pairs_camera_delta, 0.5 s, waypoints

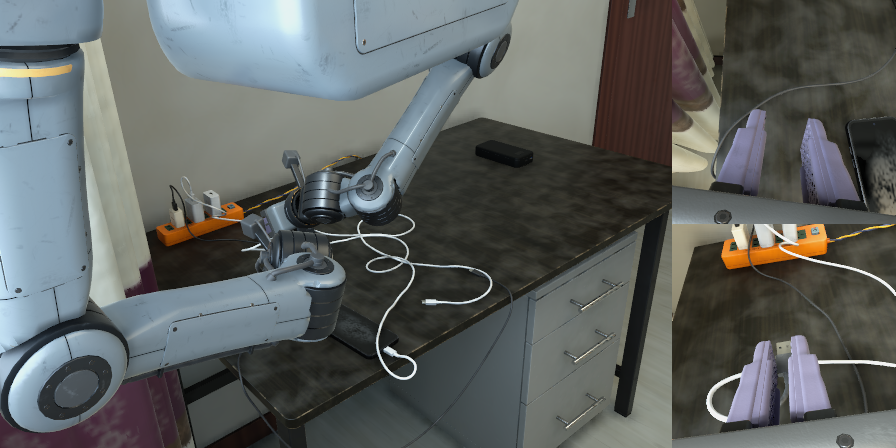R -120 2 1175, -50 21 84, 77 -33 55, 14. L -101 124 961, -27 38 88, 89 -26 38, 30. Base. Camera 1380, -7 -89 -45

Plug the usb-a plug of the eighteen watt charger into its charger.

R: position x=-1 y=+0 z=+0 grip=-14 | L: position x=+0 y=+0 z=+0 | base forward=+15 left=-31 turn_left=+2.9
